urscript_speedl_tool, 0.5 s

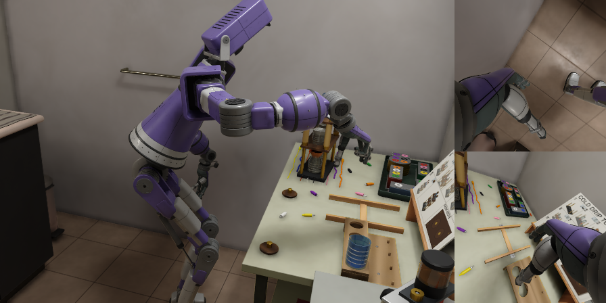R 415 494 1216, 0 100 0, 92 0 40, 90, tips 15 -6 125, 24 99 125, 7 99 126, -10 40 66. L -120 1027 1970, -51 59 -62, -28 -80 -53, 96, tips 15 12 123, 21 -106 124, 4 -106 125, -13 -107 122. Base. Camera 1512, 2 37 93, 100 -5 0

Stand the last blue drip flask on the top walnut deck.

speedl(in_tool([-0.203, -0.106, 0.058, 0.00, 0.01, 0.29]), a=5) # right
rq_move(16) # right
set_thumb([0.000, 0.000, 0.000]) # right
set_index([0.000, 0.000, 0.000]) # right
set_middle([0.000, 0.000, 0.000]) # right
set_ring([0.000, 0.000, 0.000]) # right
speedl(in_tool([0.000, 0.000, 0.000, 0.00, 0.00, 0.00]), a=5) # left
rq_move(0) # left
set_thumb([0.000, 0.000, 0.000]) # left
set_index([0.000, 0.000, 0.000]) # left
set_middle([0.000, 0.000, 0.000]) # left
set_ring([0.000, 0.000, 0.000]) # left
set_base([0.000, 0.000, 0.000])
